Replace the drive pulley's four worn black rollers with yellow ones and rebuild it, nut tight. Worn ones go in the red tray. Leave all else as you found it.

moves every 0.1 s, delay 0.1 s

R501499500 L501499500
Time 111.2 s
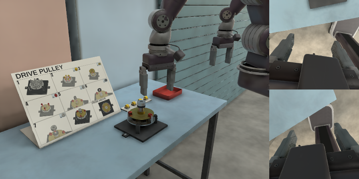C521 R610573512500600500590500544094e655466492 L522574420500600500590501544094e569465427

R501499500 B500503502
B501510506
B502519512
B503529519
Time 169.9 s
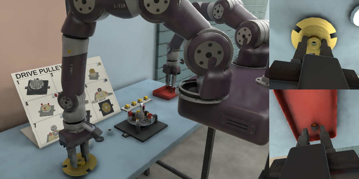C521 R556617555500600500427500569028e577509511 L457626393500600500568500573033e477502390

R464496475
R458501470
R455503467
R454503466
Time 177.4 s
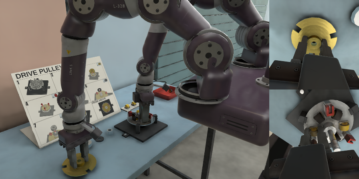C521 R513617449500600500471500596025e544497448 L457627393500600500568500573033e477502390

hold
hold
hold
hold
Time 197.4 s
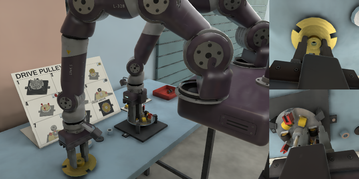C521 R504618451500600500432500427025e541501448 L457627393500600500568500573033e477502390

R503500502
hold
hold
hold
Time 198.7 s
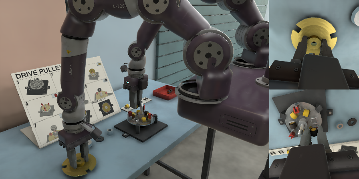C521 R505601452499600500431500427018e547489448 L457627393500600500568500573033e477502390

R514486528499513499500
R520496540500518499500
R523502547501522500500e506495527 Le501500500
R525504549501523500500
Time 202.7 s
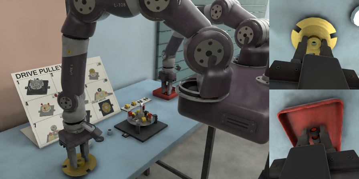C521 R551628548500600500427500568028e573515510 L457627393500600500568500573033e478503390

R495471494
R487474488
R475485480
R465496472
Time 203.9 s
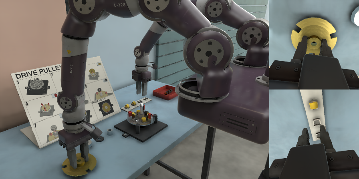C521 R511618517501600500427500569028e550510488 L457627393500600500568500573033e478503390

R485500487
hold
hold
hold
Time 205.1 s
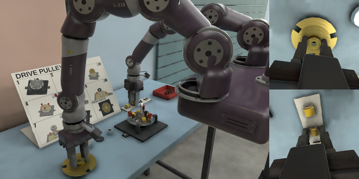C521 R503628511500600500427500568028e545521485 L457627393500600500568500573033e478503390

R501499500500500500488
hold
hold
R501499501500500501500
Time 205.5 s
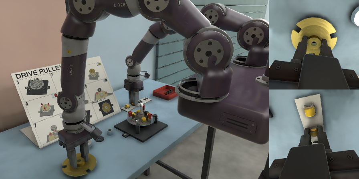C521 R503628511501600500427500568020e545521485 L457627393500600500568500573033e478503390

hold
hold
R501495500
R501490500
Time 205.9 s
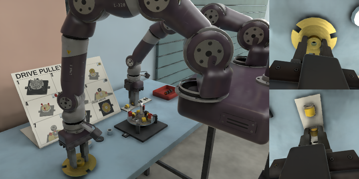C521 R503628511500600500427500568020e545521485 L457627393500600500568500573033e478503390

R501483500
R501476500500500500490
R504480499
R502481498500499500500
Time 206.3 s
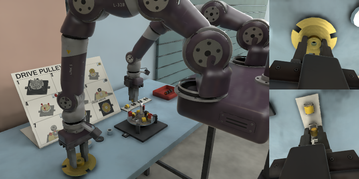C521 R503621511500600500427500568019e546514485 L457626393500600500568500573033e478502389

R501477491500494500500
R502472481500487500500
R503472467500480499500
R503475457500474499500
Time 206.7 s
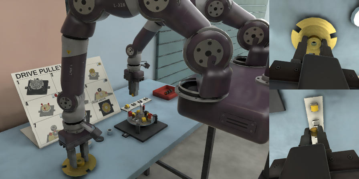C521 R503612507499600501421499561018e547506481 L456627393500600500568500573033e478503390

R504476454499471499500
R504476453499470499500
R503479452499469500500
R503482450499467500500
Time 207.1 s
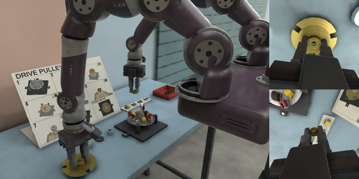C521 R503601488500600501403499523018e548493469 L457627393500600500568500573033e478503390

R503488449499461499500
R504493448499455499500
R504497451499456500500
R503501458499462500500
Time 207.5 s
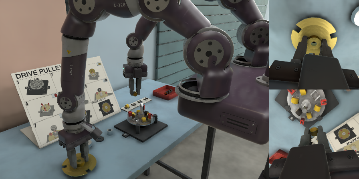C521 R504596465500600501407500464018e549486456 L457627393500600500568500573033e478503390

R502511470500472500500
R502521482500484500500
R502527492499492500500
R501528498
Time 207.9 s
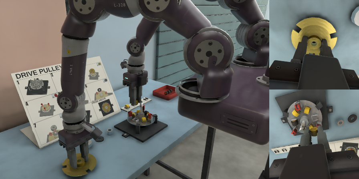C521 R504601452500600501430501428018e547488448 L457627393500600500568500573033e478503390

R501525500
R502522499
R502513499
hold
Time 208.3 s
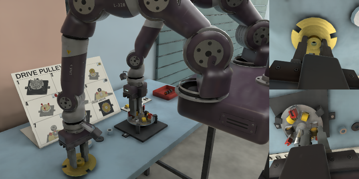C521 R504612451500600500432500427018e543496449 L457627393500600500568500573033e478503390

hold
hold
R501501501
R501504501
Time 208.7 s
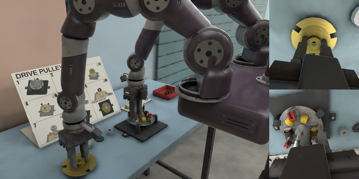C521 R505614451500600500432500427018e543497449 L457627393500600500568500573033e478503390

R501506501
R501507500
R501504500
hold
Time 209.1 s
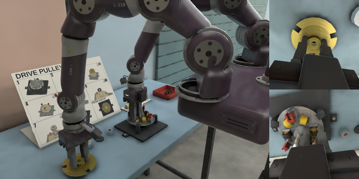C521 R504617451500600500432500427018e541500449 L457627393500600500568500573033e478503390

hold
R501501500
R501502500500500500510
R501501500500500500506
hold
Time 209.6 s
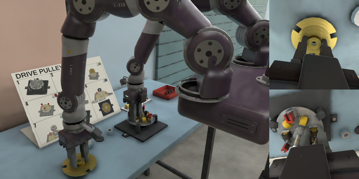C521 R504617451500600500432500427026e541501449 L457627393500600500568500573033e478503390

hold
R501499500
hold
hold
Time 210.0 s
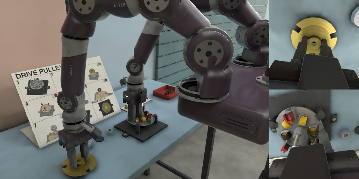C521 R504618451500600500432500427024e541501449 L457627393500600500568500573033e478503390

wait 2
R502487500
R502474500
R502463500
R503459500
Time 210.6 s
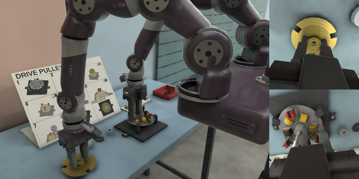C521 R504612451500600500432500427024e543496449 L457627393500600500568500573033e478503390

R506467504
R511478510
R519490519
R525498526
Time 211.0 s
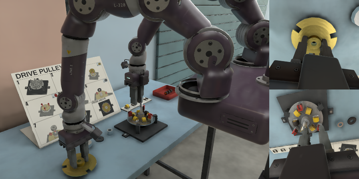C521 R507598454500600500432500427024e551484451 L457627393500600500568500573033e478503390

R526501526
R522500521
R514500512
R505500503501500500500
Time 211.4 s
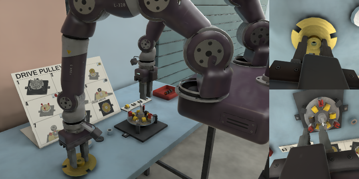C521 R516598464500600499432499427024e554482456 L457627393500600500568500573033e478503390

hold
R501499500
R502501501
R502512501
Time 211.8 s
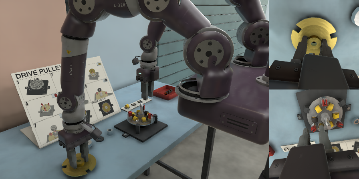C521 R517598464500600500432500427024e554482457 L457627393500600500568500573033e478503390

R501524500
R501529500
R501528500
R502523500
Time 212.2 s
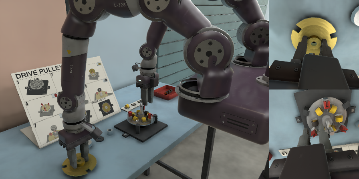C521 R517607465501600500432500427024e550488457 L457627393500600500568500573033e478503390

R502517500
R502509500
hold
hold
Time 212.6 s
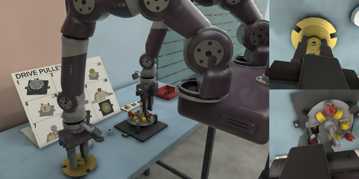C521 R517616465500600500432500427024e547495458 L457627393500600500568500573033e478503390

R501504500
R501508500
R501505500
hold
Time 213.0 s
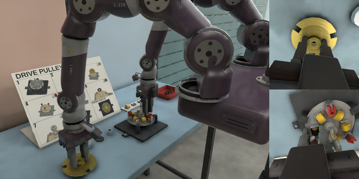C521 R517618465500600500432500427024e546497458 L457627393500600500568500573033e478503390

hold
R501501500500500500492
R500501499
hold
hold
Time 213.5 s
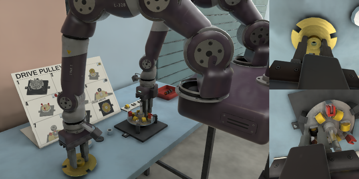C521 R517618464500600500432500427019e546497458 L457627393500600500568500573033e478503390

hold
hold
R501496499
R501492499
R501486500
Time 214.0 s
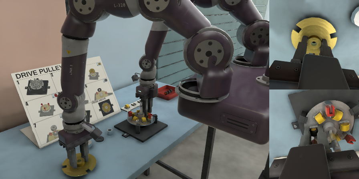C521 R517616464500600500432500427019e546495458 L457627393500600500568500573033e478503390

R502481500500500500490
R502468500500500500490
R502458502500501500491
R505462508500505500500
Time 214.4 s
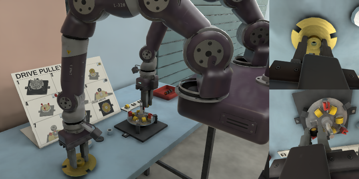C521 R517603464500600500431500427019e552485457 L457627393500600500568500573033e478503390

R508473517500510500500
R513487531500517500500
R517497544500524499500
R520503551500528499500
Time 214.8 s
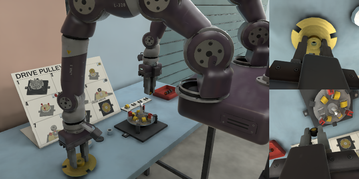C521 R522596477500600500415500447019e558480464 L457627393500600500568500573033e478503390

R521506554500530500500
R521510553501530500500
R521514552501530500500
R521517552501530500500
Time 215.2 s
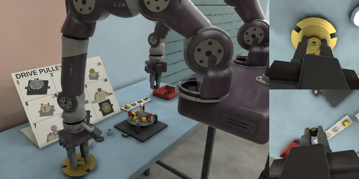C521 R530601500500600499401500490019e562485479 L457627393500600500568500573033e478503390

R521519553501530500500
R521520553501529499500
R521520552502529499500
R521520553502530500500
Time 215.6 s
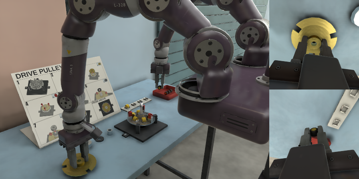C521 R538609520500600498404501529019e564492491 L457627393500600500568500573033e478503390

R521519550501528500500
R518516544501524500500
R514512534502520500500
R509507519502511500500
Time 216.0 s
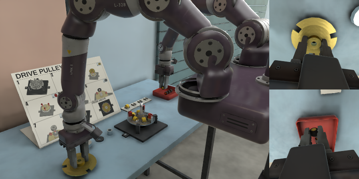C521 R546617542500600499425501566019e571506505 L457626393500600500568500573033e478503390

R503502506501504500500
hold
hold
R501499500
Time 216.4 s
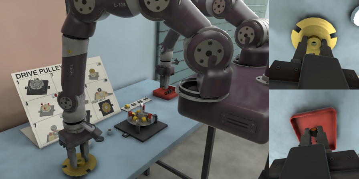C521 R547618544500600500427500569019e571507506 L457627393500600500568500573033e478503390

hold
R501507500
R501520499
R501525499
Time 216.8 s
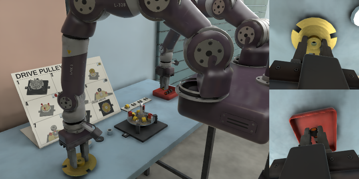C521 R547622544500600499427501569019e571510507 L457627393500600500568500573033e478503390

R500521500
R501512500
hold
hold
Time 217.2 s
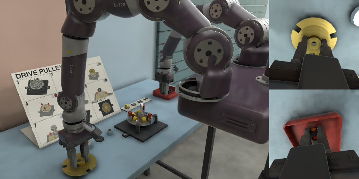C521 R547628544500600500427500569019e570516508 L457627393500600500568500573033e478503390

R501499499
R501500499500499500500
hold
R501499500
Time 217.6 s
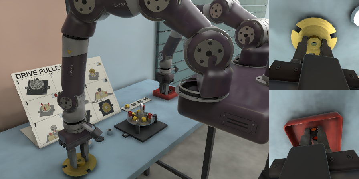C521 R547628544500600500427500568019e570516508 L457627393500600500568500573033e478503390

R501499500500500500510
hold
hold
hold
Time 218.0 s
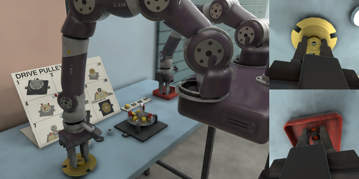C521 R547628544500600500427500568029e570516508 L457627393500600500568500573033e478503390

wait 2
R501487499
R500475499
R495472495
R489474489
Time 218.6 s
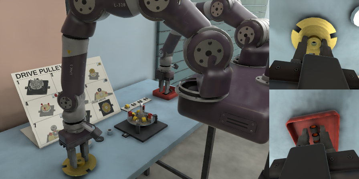C521 R546622544500600500427500568029e570509506 L457627393500600500568500573033e478503390

R479484482
R470495476
R464501471
R461501468
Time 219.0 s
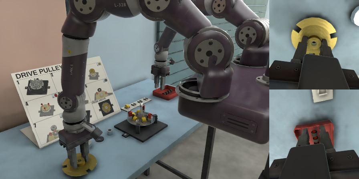C521 R535616535501600500427500568029e563506499 L457627393500600500568500573033e478503390

R460501466
R460501467500500501500
R460502467
R461502467
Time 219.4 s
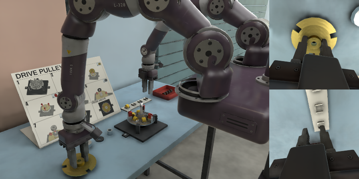C521 R519617522501600500427500568029e554507492 L457627393500600500568500573033e478503390

R460501467
R461501469
R466501473
R475501479
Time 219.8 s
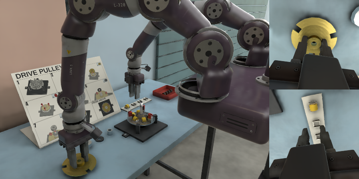C521 R499618506501600501427500568029e543514480 L457627393500600500568500573033e478503390

R487500489
hold
R501499500
hold
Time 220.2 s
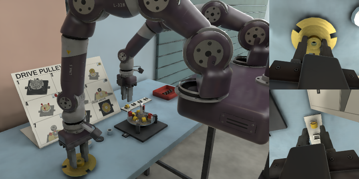C521 R494619502500600500427500568029e542516478 L457627393500600500568500573033e478502390

R502501500
R502509500
R501518500
R501520501
